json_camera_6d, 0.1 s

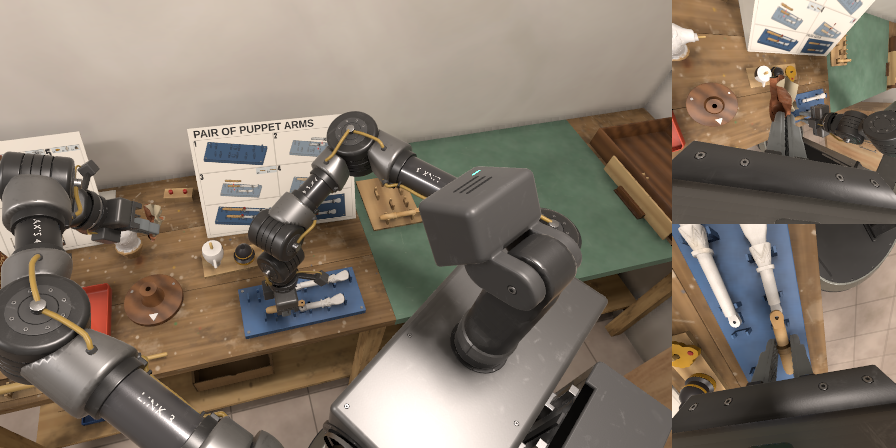R -121 195 1084, -5 60 80, 25 78 -57, 19. L -363 10 895, 44 23 87, 90 -12 -42, 2. Base. Camera 1047, 5 -60 -80
{"right": {"position": [-0.121, 0.195, 1.084], "rotation": [0.967, -0.171, 0.188, 0.250, 0.780, -0.574], "gripper": 0.019}, "left": {"position": [-0.363, 0.010, 0.895], "rotation": [-0.005, -0.967, 0.256, 0.900, -0.116, -0.420], "gripper": 0.002}, "base": [0.000, 0.000, 0.000]}

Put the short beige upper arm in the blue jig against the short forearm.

{"right": {"position": [-0.121, 0.196, 1.085], "rotation": [0.967, -0.170, 0.190, 0.251, 0.772, -0.584], "gripper": 0.000}, "left": {"position": [-0.363, 0.010, 0.895], "rotation": [-0.006, -0.967, 0.257, 0.900, -0.117, -0.419], "gripper": 0.000}, "base": [0.000, 0.000, 0.000]}
